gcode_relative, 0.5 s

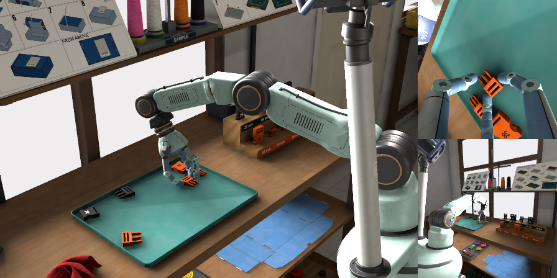R 506 154 26, -51 -9 -86, 84 14 -52, 44, tips 0 -30 147, 26 15 146, -26 15 147. Base. Camera -492 1137 879, 61 -65 -46, -73 -68 -1

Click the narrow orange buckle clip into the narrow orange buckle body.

G91 G1 X0.3 Y0.1 Z-1.6 A0.0 B0.0 C0.0 S29.7
M100 (thumb) 0.0 3.4 -2.0
M100 (index) -4.3 -1.7 -2.1
M100 (middle) 4.3 -1.7 -2.0
